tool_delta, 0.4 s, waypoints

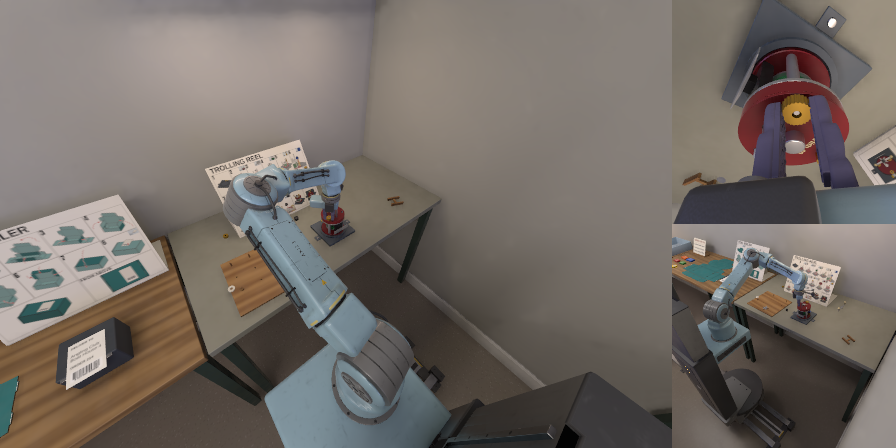R -19 597 651, -1 100 0, -99 -1 15, 18. Base. Camera 1511, 0 70 71, 100 0 0

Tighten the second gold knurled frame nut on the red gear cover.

R504501500500500563492 B500500500
